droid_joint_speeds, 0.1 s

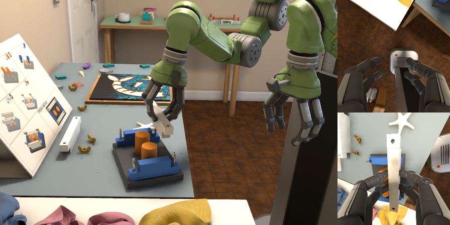R joints -15 -12 55 76 122 136 -26, 514 -112 118, 22 -6 -97, -95 22 -23, 17, tips 18 -15 146, 18 18 147, -18 17 146, -18 -16 146. L joints -5 -56 89 85 106 164 -159, 348 173 156, 0 0 -100, 0 -100 0, 51, tips 18 34 147, 18 -34 147, -18 -34 147, -18 34 147. Torso joints 745. Base. Camera 951 615 500, -49 -77 -40, -85 53 3

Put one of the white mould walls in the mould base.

[-0.21, 0.20, -0.09, -0.14, -0.01, -0.02, 0.13, 0.98, 0.000, 0.000, 0.000, 0.000, 0.000, 0.000, 0.000, 0.000, 0.000, 0.000, 0.000, 0.000, 0.01, 0.01, 0.00, -0.01, 0.01, 0.00, -0.01, 0.59, 0.000, 0.000, 0.000, 0.000, 0.000, 0.000, 0.000, 0.000, 0.000, 0.000, 0.000, 0.000, 0.000, 0.000, 0.000, 0.00]
